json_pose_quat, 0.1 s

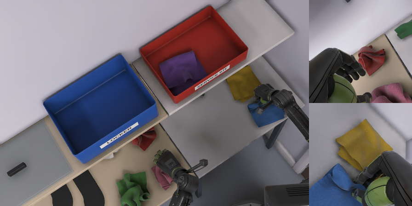R 511 -353 19, -4 -1 -100, 100 -2 -4, 0, tips 15 36 124, 21 51 126, 4 50 125, -13 47 122, -27 49 109. L 494 165 141, 27 2 -96, -96 -8 -27, 33, tips 15 -23 124, 21 -71 125, 4 -71 125, -12 -71 122, -28 -73 109. Base. Camera 51 321 1932, 36 -13 -92, -55 -83 -10
{"right": {"position": [0.511, -0.353, 0.019], "rotation": [0.014, -0.715, -0.698, 0.018], "gripper": 0.000, "thumb": [0.015, 0.036, 0.124], "index": [0.021, 0.051, 0.126], "middle": [0.004, 0.050, 0.125], "ring": [-0.013, 0.047, 0.122], "little": [-0.027, 0.049, 0.109]}, "left": {"position": [0.494, 0.165, 0.141], "rotation": [0.101, -0.728, 0.672, -0.092], "gripper": 0.033, "thumb": [0.015, -0.023, 0.124], "index": [0.021, -0.071, 0.125], "middle": [0.004, -0.071, 0.125], "ring": [-0.012, -0.071, 0.122], "little": [-0.028, -0.073, 0.109]}, "base": [0.000, 0.000, 0.000]}

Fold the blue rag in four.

{"right": {"position": [0.510, -0.352, 0.035], "rotation": [0.004, -0.713, -0.701, 0.010], "thumb": [0.019, 0.066, 0.110], "index": [0.019, 0.033, 0.117], "middle": [0.005, 0.042, 0.121], "ring": [-0.013, 0.047, 0.121], "little": [-0.027, 0.048, 0.109]}, "left": {"position": [0.493, 0.165, 0.141], "index": [0.021, -0.070, 0.125], "middle": [0.004, -0.072, 0.125], "little": [-0.027, -0.074, 0.110]}}
